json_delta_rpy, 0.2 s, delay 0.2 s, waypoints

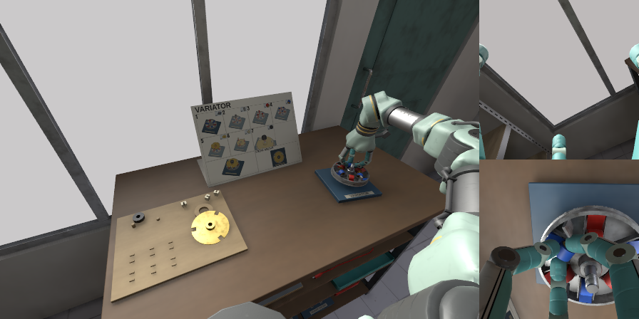R 437 -717 78, 12 -15 -98, -66 73 -19, 11, tips 0 -8 146, 15 8 146, -15 7 146. L 398 390 413, 98 -20 -7, -21 -98 -5, 142, tips 0 82 147, 71 -41 147, -71 -41 147. Base. Head -30 36. Camera 100 -44 547, 70 -40 -59, -50 -87 0

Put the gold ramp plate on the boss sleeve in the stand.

{"right": {"position": {"x": 5.0, "y": 8.7, "z": 40.0}, "rotation": {"roll": 0.4, "pitch": -0.3, "yaw": 0.0}, "grip": 0.27, "thumb": {"thumb_x": 0.0, "thumb_y": -18.1, "thumb_z": 0.1}, "index": {"index_x": 9.6, "index_y": 6.1, "index_z": -0.1}, "middle": {"middle_x": -9.6, "middle_y": 6.2, "middle_z": -0.1}}, "left": {"position": {"x": 0.1, "y": 0.0, "z": 0.3}, "rotation": {"roll": 0.0, "pitch": -0.1, "yaw": 0.0}}, "base": {"forward": 0.2, "left": 0.7, "turn_left": 0.0}, "head": {"pan": 0.1, "tilt": 0.0}}
